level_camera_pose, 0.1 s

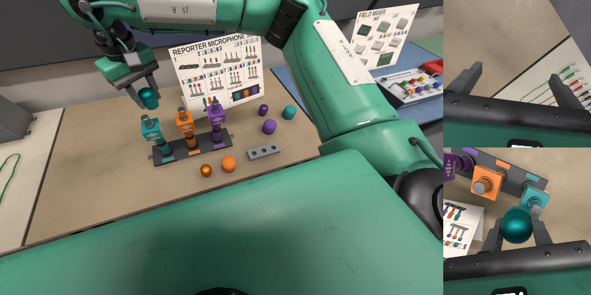R -204 290 327, 2 100 0, -66 2 -75, 43. L -554 269 171, 0 100 -1, -58 -1 -82, 110. Base. Camera 566, 0 86 50, 100 0 0
R449572332502600500434502425043 L361567293500600499442499418110 B500500500

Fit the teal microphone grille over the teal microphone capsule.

R443573327501600501439501420033 L362567293
